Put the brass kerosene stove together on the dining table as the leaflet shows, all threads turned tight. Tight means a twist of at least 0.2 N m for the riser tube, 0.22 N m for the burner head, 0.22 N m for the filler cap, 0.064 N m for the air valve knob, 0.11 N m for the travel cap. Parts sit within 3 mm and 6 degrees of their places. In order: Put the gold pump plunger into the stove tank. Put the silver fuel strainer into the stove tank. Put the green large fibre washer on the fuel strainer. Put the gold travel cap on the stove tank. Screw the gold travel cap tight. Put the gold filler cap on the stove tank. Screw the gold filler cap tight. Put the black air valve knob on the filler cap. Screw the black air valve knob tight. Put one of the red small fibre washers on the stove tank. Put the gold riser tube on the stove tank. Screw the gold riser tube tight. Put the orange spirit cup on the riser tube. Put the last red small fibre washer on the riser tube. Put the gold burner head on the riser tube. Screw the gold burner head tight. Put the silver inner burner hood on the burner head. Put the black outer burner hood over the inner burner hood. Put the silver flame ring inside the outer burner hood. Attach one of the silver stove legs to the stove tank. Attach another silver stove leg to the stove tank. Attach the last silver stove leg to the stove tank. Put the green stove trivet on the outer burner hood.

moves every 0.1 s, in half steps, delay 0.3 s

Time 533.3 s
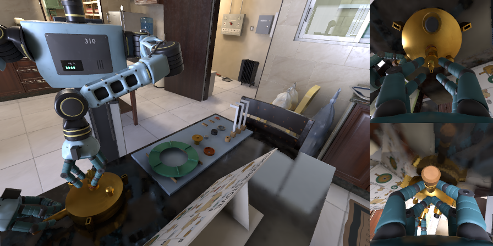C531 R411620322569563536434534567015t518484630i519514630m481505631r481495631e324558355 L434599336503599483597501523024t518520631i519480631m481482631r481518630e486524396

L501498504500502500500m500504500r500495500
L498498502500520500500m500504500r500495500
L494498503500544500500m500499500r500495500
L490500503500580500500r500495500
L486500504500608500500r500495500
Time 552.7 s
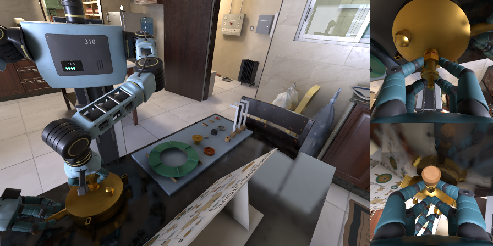C531 R411620322569563536434534567014t518484630i519515630m481505631r481495631e324559355 L432606344486593535407501462020t519517630i519481630m481497629r481507629e473536392

L503498504498516500500
L505498503498532500500
L506498503500542500500
L506498503500546500500
L506498503500546500500
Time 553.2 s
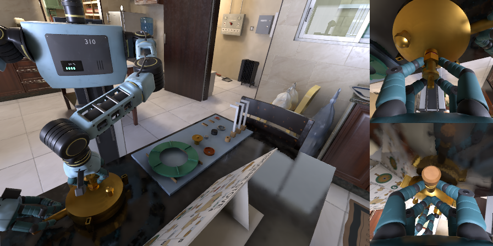C531 R411620322569563536434534567014t518484630i519515630m481505631r481495631e324559355 L432606344489593536405501468020t519518630i519481630m481497629r481507629e472536391

L506498503498546500500
L506498503500546500500
L506498501500546500500
L506498501500546500500
L506498501500546500500
